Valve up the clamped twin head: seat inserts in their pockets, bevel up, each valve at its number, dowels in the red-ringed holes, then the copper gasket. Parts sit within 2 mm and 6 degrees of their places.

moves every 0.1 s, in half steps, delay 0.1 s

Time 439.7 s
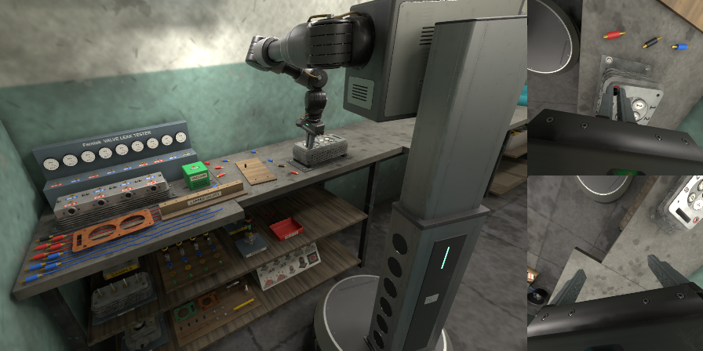C527 R644563558500600500403500524110e697465547 L545611529493599513452485586009e498511517

L499500501478500488500
L499500501486500492500
L499500501
hold
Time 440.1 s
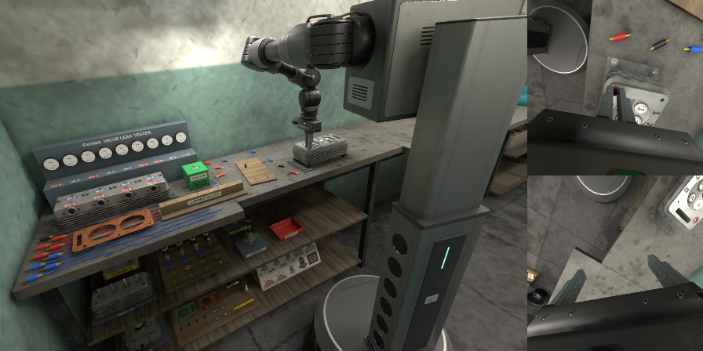C527 R644563558500600500403500524110e697465547 L544611529500600500451500587009e494511515

L500500500
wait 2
L500502500
L500502500500500500510
L501502499500500500508
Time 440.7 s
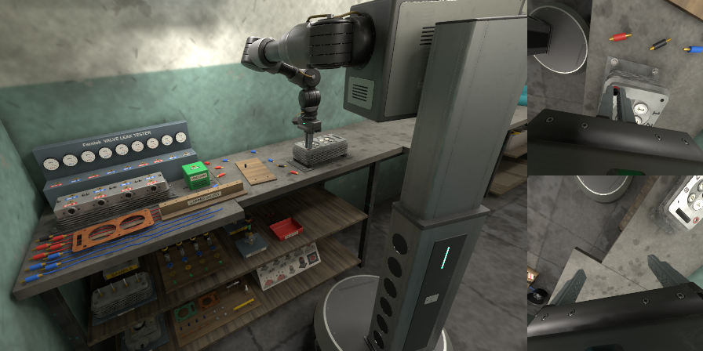C527 R644563558500600500403500524110e697465547 L544611529500600500451500587009e494511515

hold
hold
hold
L500492500
